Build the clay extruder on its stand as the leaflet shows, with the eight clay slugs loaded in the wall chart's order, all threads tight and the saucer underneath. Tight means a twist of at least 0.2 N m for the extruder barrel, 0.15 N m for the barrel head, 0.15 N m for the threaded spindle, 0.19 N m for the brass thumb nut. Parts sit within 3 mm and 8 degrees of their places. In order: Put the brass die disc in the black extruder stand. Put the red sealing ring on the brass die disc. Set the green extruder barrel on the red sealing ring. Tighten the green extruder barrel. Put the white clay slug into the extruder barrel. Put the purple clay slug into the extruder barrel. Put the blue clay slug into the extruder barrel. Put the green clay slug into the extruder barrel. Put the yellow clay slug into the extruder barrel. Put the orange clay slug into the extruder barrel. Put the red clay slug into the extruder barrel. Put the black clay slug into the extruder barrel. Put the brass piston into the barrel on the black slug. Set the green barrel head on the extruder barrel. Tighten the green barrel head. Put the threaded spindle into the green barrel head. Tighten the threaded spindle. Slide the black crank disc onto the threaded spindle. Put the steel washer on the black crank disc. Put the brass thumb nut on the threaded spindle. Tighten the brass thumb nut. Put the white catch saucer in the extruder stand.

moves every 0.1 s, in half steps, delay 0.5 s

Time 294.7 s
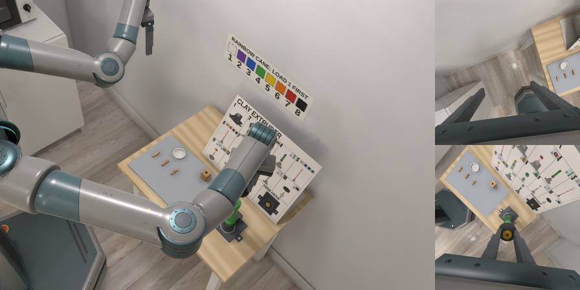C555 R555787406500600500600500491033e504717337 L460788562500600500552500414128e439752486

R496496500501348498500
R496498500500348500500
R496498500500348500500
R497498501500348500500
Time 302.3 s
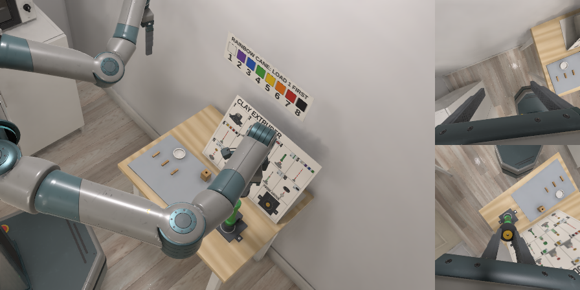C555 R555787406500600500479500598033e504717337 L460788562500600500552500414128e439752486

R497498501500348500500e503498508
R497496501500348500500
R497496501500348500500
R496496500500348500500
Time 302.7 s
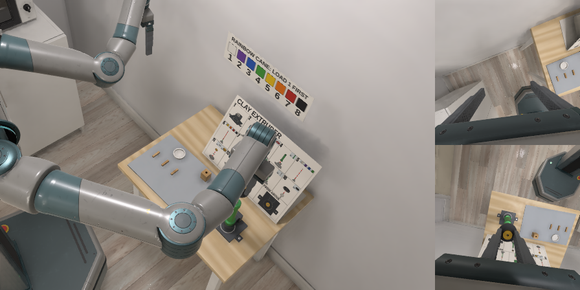C555 R555787406500600500419500559033e504717337 L460788562500600500552500414128e439752486

R496498500500348500500
R496498500500350500500
R497498501500350500500
R497498501500348500500e505496512
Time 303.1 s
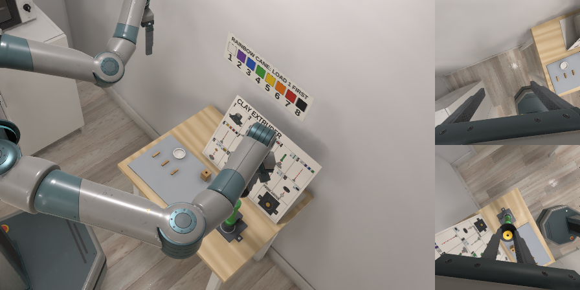C555 R555787406500600500405500470033e504717337 L460788562500600500552500414128e439752486

R497496501500348500500
R497496501498364499500
R497496501498408499500
R496498500498452499485
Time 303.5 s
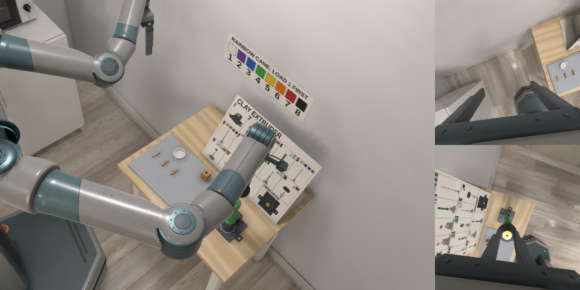C555 R555787406500600500448500414033e504717336 L460788562500600500552500414128e439752486

hold
R496498500
hold
R496498500500516500493
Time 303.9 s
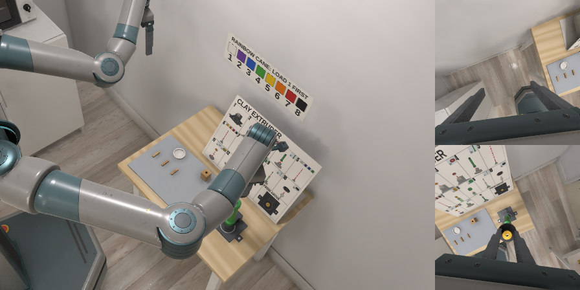C555 R555787406500600500525500403033e504717336 L460788562500600500552500414128e439752486

R496498500500558500504
R496498500500600500500
R496498500500630500500
R497498501500642500500
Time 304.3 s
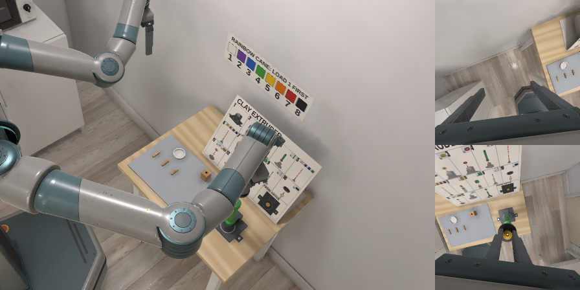C555 R555787406500600500537500407024e504717337 L460788562500600500552500414128e439752486

R497498501500646500500e503498511
R497498501500646500500
R496498500500646500500
R497498501500646500500
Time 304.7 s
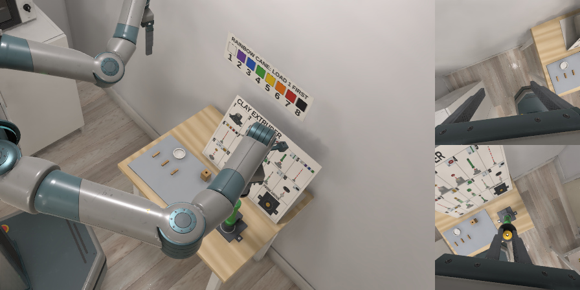C555 R555787406500600500506500400024e504717337 L460788562500600500552500414128e439752486

R497498501500648500500
R497498501500648500500
R497498501501648498500
R496498500501648498500e502500505 Le500498504
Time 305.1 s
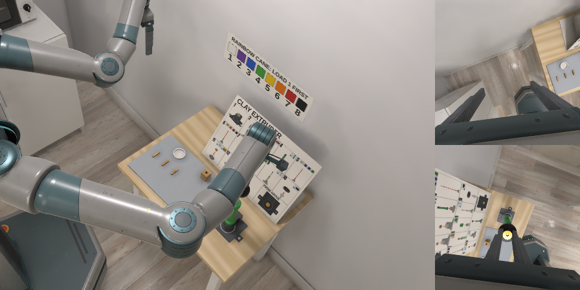C555 R555787406500600500426500433024e504717337 L460788562500600500552500414128e439752486

R497498501501648498500
R497498501498648499500
R497498501498648499500
R497498501498646499500
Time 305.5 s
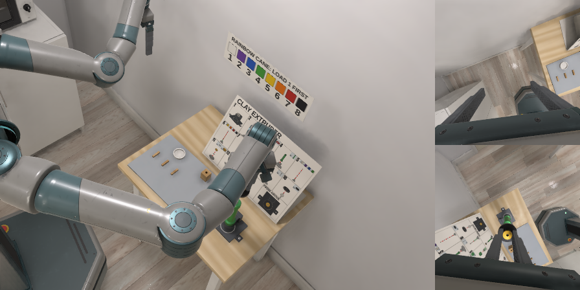C555 R555787406500600500400500507024e504717337 L460788562500600500552500414128e439752486

R497498501498646499500
R498498499501646498500e504498506
R498498499501648498500
R498498499498648499500
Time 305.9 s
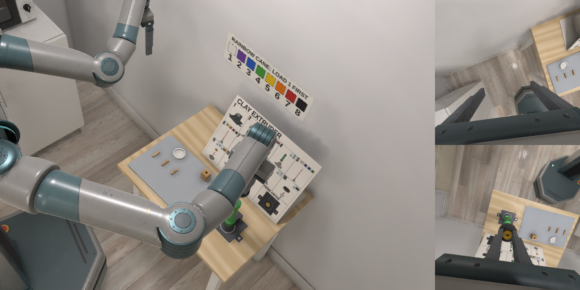C555 R555787406500600500429500570024e504717337 L460788562500600500552500414128e439752486

R497498501498648499500
R497498501500648500500
R498498499500648500500
R498498499500648500500
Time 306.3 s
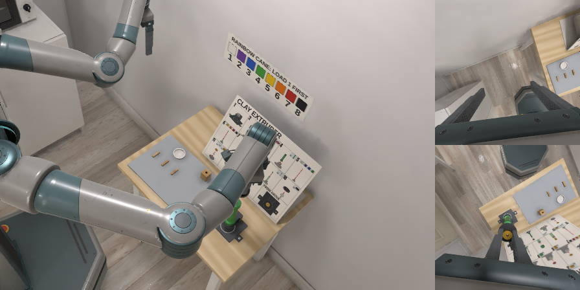C555 R555787406500600500511500599024e504717337 L460788562500600500552500414128e439752486

R498498499498648499500e503498511
R498498499498630499500
R496498498498590499500
hold
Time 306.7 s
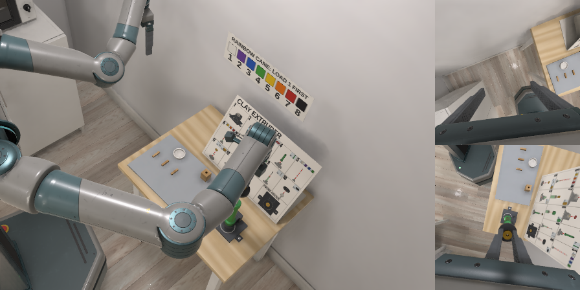C555 R555787406500600500573500568024e504717337 L460788562500600500552500414128e439752486

hold
hold
hold
R497498501500500500510
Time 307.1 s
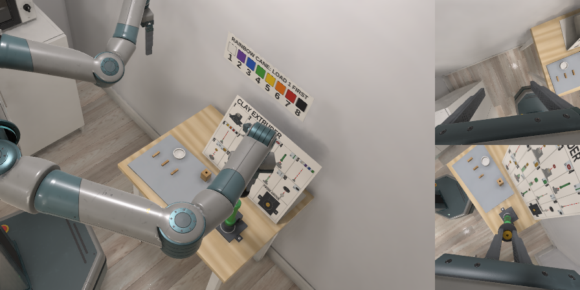C555 R555787406500600500600500499024e504717337 L460788562500600500552500414128e439752486

R497498501500500500509
hold
hold
R496496500500496500500
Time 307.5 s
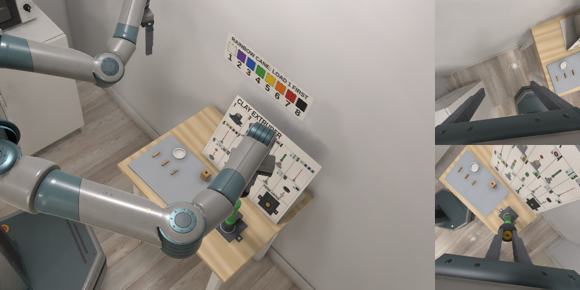C555 R555787406500600500599500485024e504717337 L460788562500600500552500414128e439752486

R496496500500462500500
R496498500500416500500
R497498501500378500500
R497498501500358500500
R497498501500352500500
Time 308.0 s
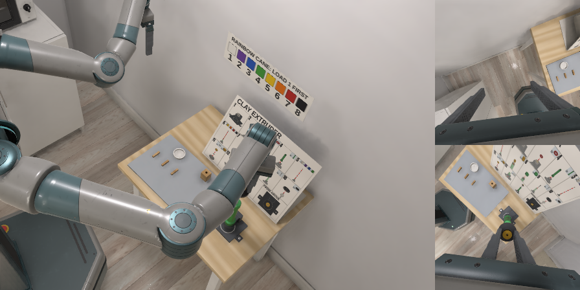C555 R555788406500600500599500485033e504717337 L460788562500600500551500414128e439752486

R497498501500348500500e503494508
R497498501501348498500
R497496501501348498500
R496496500500348500500
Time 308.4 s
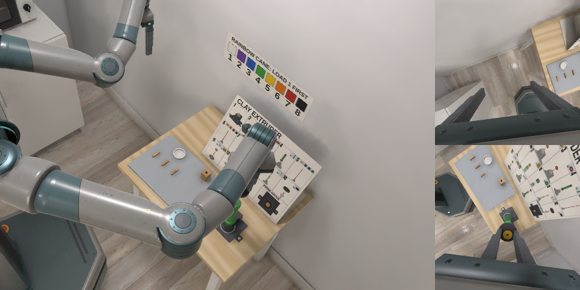C555 R555788406500600500596500528033e504718337 L460788562500600500552500414128e439752486

R496496500500348500500
R496498500500348500500
R497496501500348500500
R497496501500348500500
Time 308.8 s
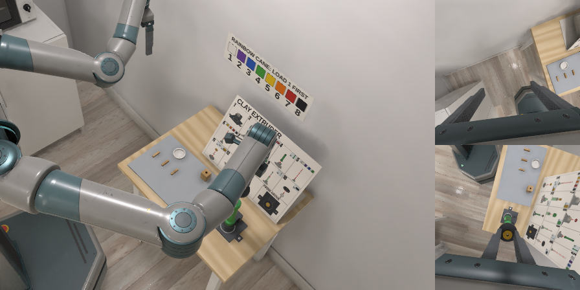C555 R555788406500600500544500590033e504717337 L460788562500600500552500414128e439752486

R497496501500348500500
R497498501500348500500e503498508
R497498501500348500500
R497498501500350500500
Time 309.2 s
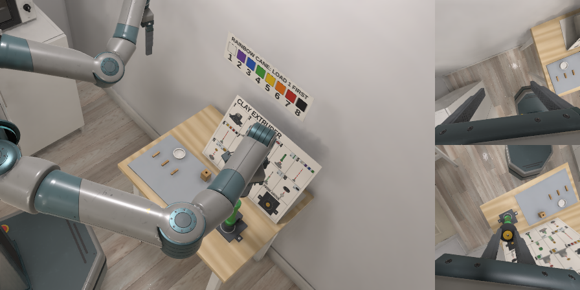C555 R555788406500600500473500596033e504717337 L460788562500600500552500414128e439752486

R496496500500350500500
R496496500500348500500
R496496500500348500500
R497498501500348500500
